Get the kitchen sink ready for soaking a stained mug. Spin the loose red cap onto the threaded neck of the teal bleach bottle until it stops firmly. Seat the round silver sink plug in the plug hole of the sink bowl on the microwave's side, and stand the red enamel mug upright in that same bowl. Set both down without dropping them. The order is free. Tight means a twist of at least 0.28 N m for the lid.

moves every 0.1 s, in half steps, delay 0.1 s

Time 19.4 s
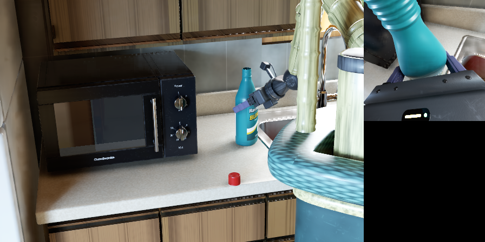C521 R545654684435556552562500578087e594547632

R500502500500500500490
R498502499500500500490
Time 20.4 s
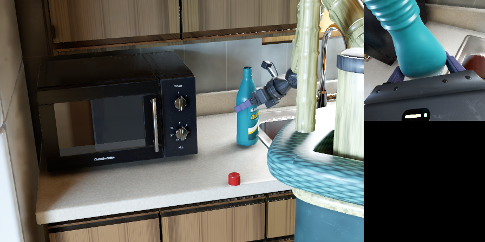C521 R545650677432556547557500582087e596541629

R519496388500472500500
R518498390502474501500
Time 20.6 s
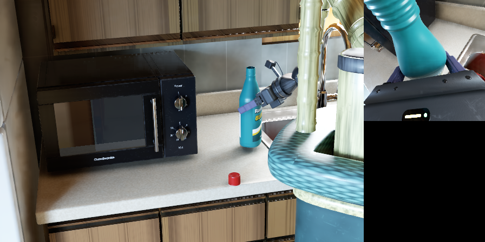C521 R547649665428556540548500588087e598539628

R517502405502480501500
R514508423500484500500
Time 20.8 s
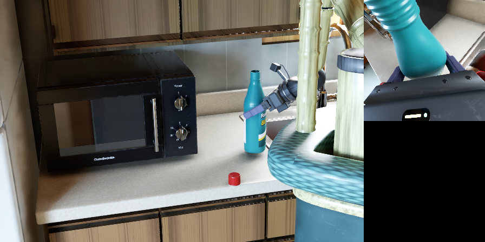C521 R549649653424556534540500591087e599538628

R508518456500490500500e494514506
R501526485
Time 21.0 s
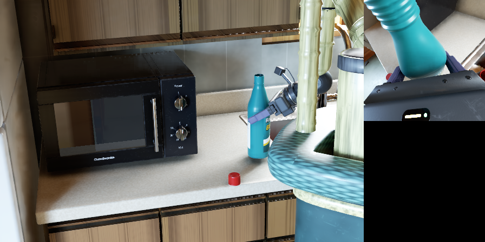C521 R551650646423556530536500593087e599540629

R499522497
R502512501
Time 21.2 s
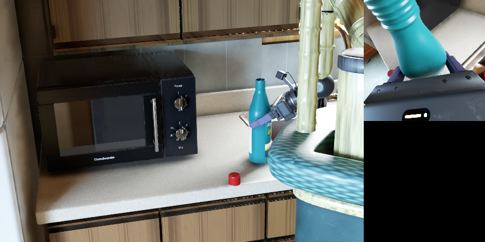C521 R550653645422556529535500594087e598542630

R503508499
hold
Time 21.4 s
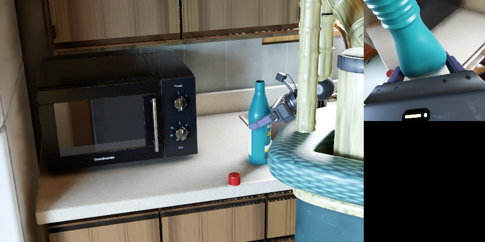C521 R550653645422555529535500594087e598543631

hold
R501510498501500498523
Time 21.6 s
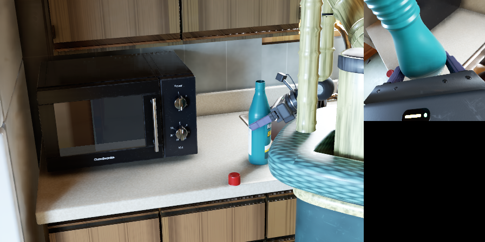C521 R550653646422555529535500594087e598543631

hold
hold
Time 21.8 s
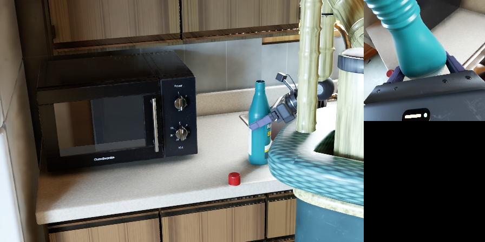C521 R550654645422556529535500594107e598543631

hold
R508496498
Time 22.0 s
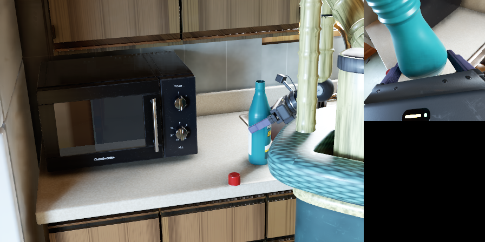C521 R550654645422556529535500594110e598543631

R540472485508494498500
R572446471515488492500
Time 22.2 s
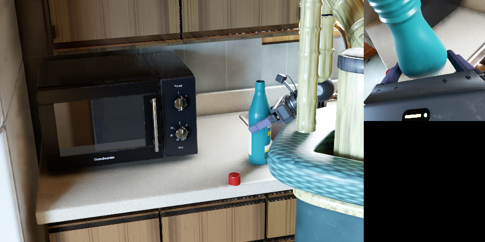C521 R552653645422556529534499594110e600541630

R576438464515480485500
R559446466512470477500
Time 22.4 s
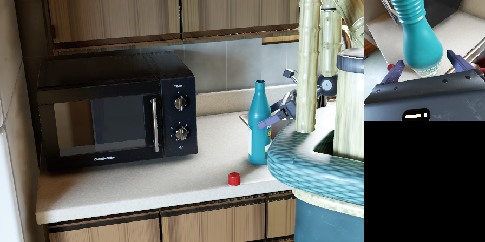C521 R561646641423557529529492595110e605532625

R538460471507460465500
R529472475506452455500
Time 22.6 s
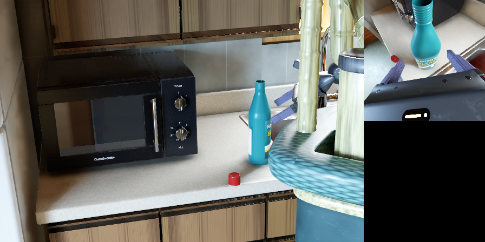C521 R566640638425563521516486598110e607523617

R528472477505450453500e475432416
R529472479506450451500e451444417
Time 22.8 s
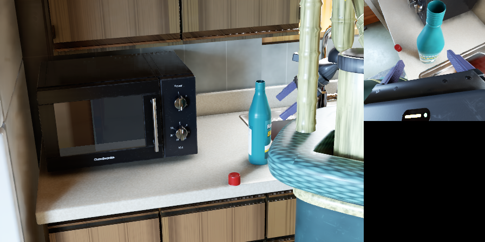C521 R569637635434575509494483598110e605516608

R527472480505452453500e447456422
R524472481504454454500
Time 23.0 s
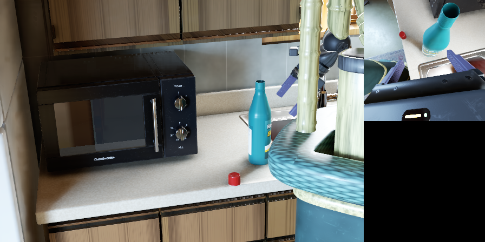C521 R573634632447585500473484595110e599511600

R523472483505452453500
R522472485506450451500
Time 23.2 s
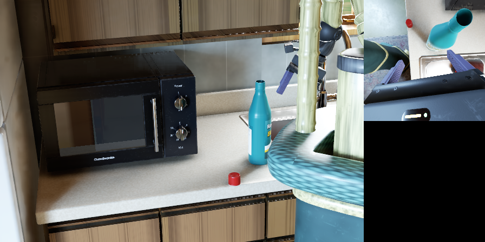C521 R575630630463593493455489589110e595508593

R513476484505450453500
R508480486505450453500
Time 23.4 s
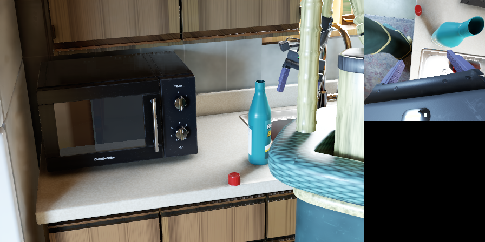C521 R578627628482598489438497578110e589506587

R502484488508448455500
R493488487507442461492
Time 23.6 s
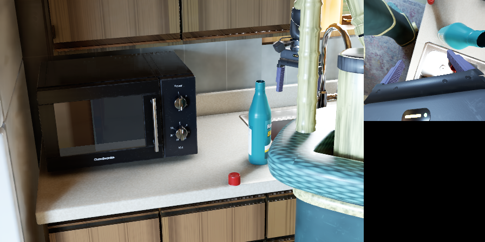C521 R579625626501599490424507565110e584506581

R469498486507428479500
R445510484506414497494
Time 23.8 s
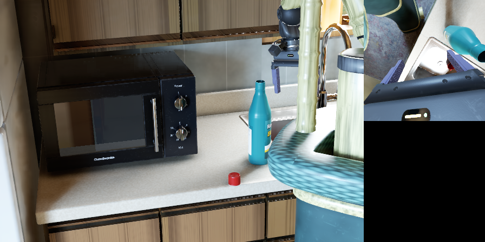C521 R578624625515599494412516545102e580506578

R424526482505406507500
R406538481503404511493e477510501
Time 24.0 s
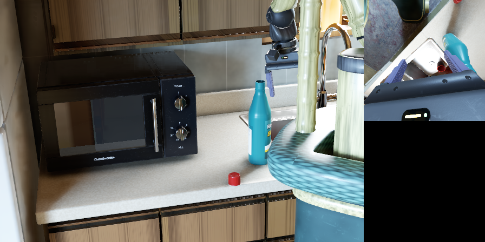C521 R571625623515599501402515513096e579506577

R395546480502404510500
R391550480503406511494
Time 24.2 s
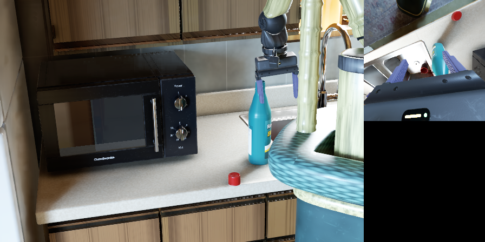C521 R560630621509599506403511477089e575509578

R394550482502406513500
R397550481502406513493
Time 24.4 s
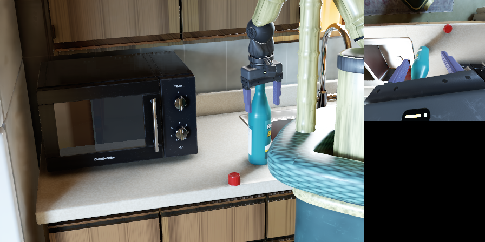C521 R548635619503600509417507444083e572512582

R407552479502406513500
R422556476503406511500
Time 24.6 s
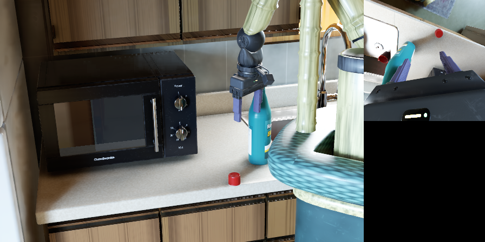C521 R537641617495599509442504418076e569516587

R446564473500428504500
R468574471496456495500
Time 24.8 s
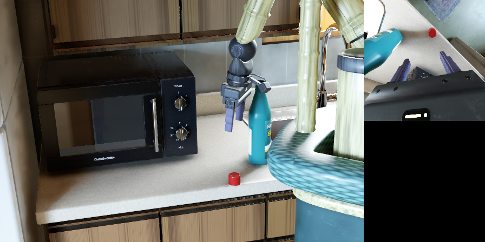C521 R530647614489599507473503404076e565521592

R491578470496478491500
R513576471497488489500
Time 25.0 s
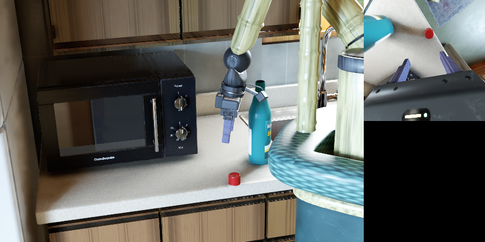C521 R527655611492600503486502401076e559527594

R525566475497492489500
R522552480496494491500
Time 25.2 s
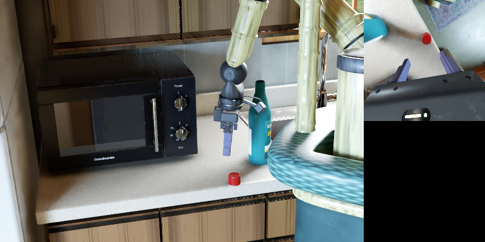C521 R529663608496600502490501400076e555532595

R514536487497496494500
R509524491
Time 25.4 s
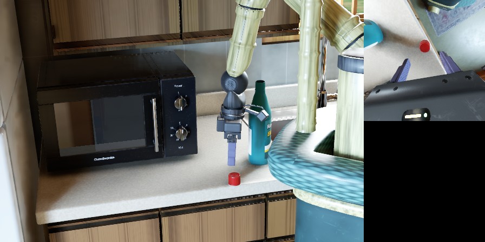C521 R531668606499600500492500400076e552535596

R505512496
hold
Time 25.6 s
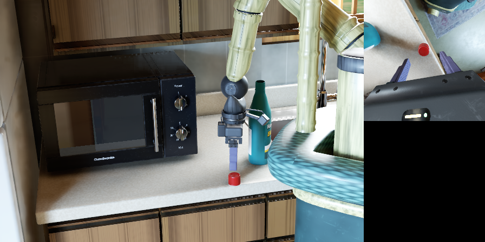C521 R532670605500600500493500400076e552536596

R502502501
hold
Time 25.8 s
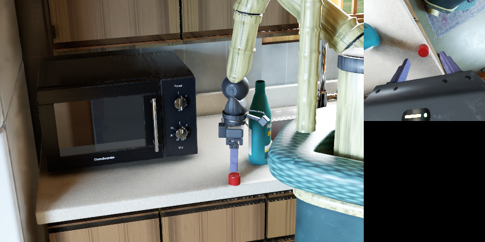C521 R532670606500600500493500400076e552536596

R500504500501500498489
R500526500
R500552500500500500488
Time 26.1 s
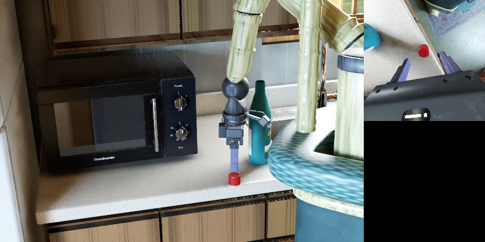C521 R532671606500600500493500400065e550538596

R501558503
R501548503
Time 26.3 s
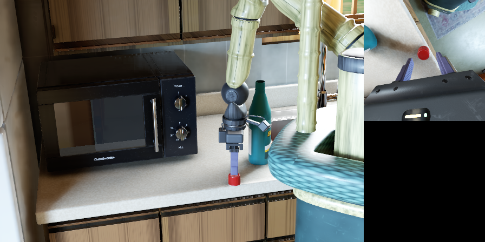C521 R532677606500600500493500400058e547543597

R500534500
R501522498
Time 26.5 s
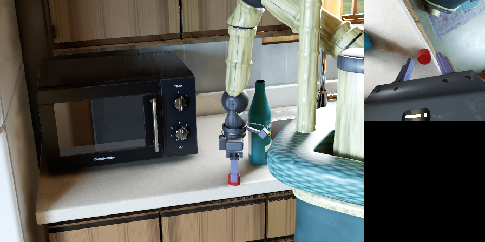C521 R532682606500600500493500400058e545547598

R500512500
R500506500500500500497
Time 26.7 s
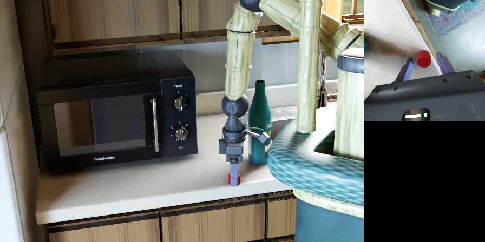C521 R532683606500600500493500400058e545548598

R500502500
R500500500500500500460
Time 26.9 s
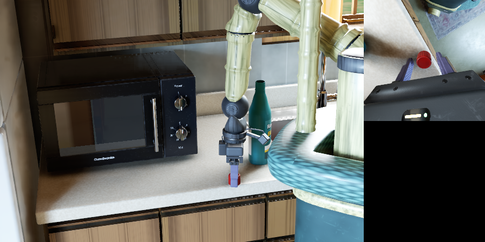C521 R532684606500600500493500400055e545548598

R500500500500500500460
R502502501500500500465
